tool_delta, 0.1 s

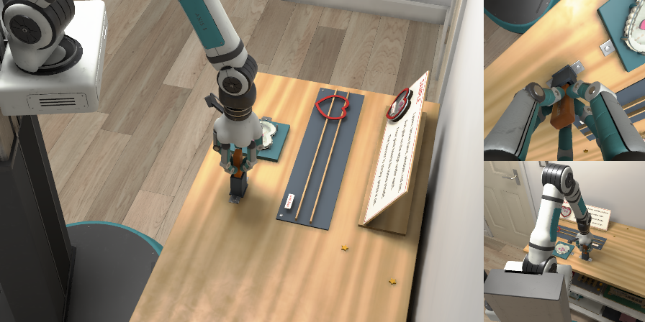R -15 1187 1189, 0 100 0, 96 0 -27, 11, tips 0 -13 146, 16 -4 147, 7 12 145, -6 12 146, -19 -5 146. Base. Camera 1273, 0 70 71, 100 1 0

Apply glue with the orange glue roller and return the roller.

R502500471500500500512t500528479i461512467m482470471r520468469l537510469
